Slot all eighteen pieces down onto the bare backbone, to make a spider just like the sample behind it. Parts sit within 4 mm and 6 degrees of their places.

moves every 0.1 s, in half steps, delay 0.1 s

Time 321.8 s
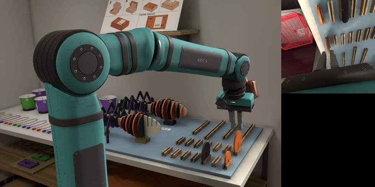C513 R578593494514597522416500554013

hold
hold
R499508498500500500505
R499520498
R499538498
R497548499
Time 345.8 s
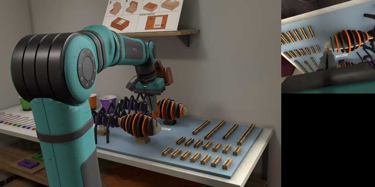C513 R508582522514597522416500554004

hold
hold
R500506500
R500514500
R500524500500502500500
R501532497
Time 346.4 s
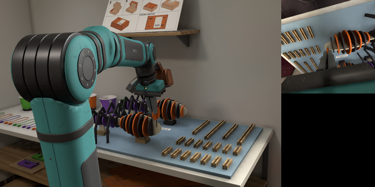C513 R509583522514597522416500554004

R501540497
R501546497
R499552498
R499552498
R499544498
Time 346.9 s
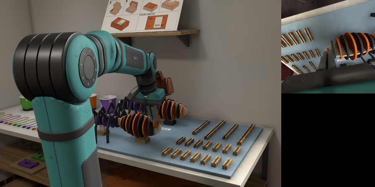C513 R509592522514597521416500554004

R501532497
R501518497
R502508496
hold
hold
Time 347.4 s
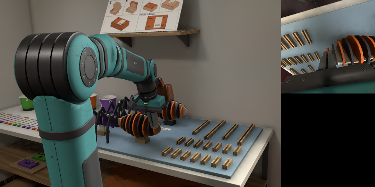C513 R509598522514597522416500554004

R502500496500500500500
R502500496500500500510
R502500496500500500509
R501498497
hold
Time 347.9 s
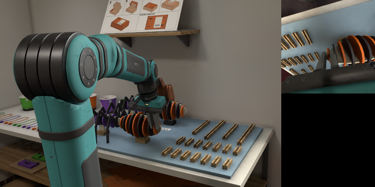C513 R509598522514597522416500554013

R499496498
R499488498
R499478498
R499456498
R499438498
R499424498
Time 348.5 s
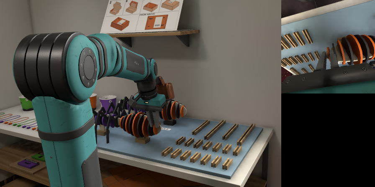C513 R509596522514597522416500554013

R501422497
R501440497
hold
hold
hold
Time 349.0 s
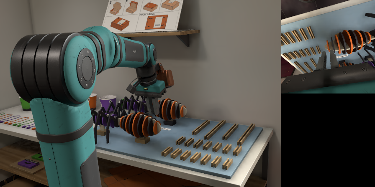C513 R509583521514597522416500554013

hold
R502482484500500500540
R506462469500500500540
R510438447502500499540
R514422435502500499533
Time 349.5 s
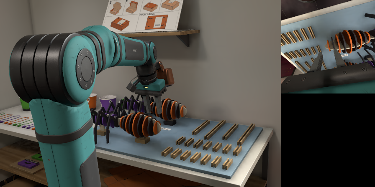C513 R509582521514597522416500554036

R515420432
R514428438
R509446453
R505464468
R502478482
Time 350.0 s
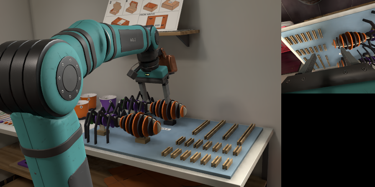C513 R511568509514596523416500554080

hold
hold
hold
hold
hold
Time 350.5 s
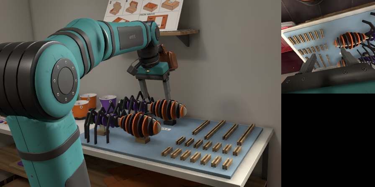C513 R511565506514596522416500554080

hold
hold
hold
hold
hold
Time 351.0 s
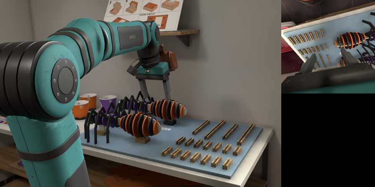C513 R511565506514596522416500554080

done
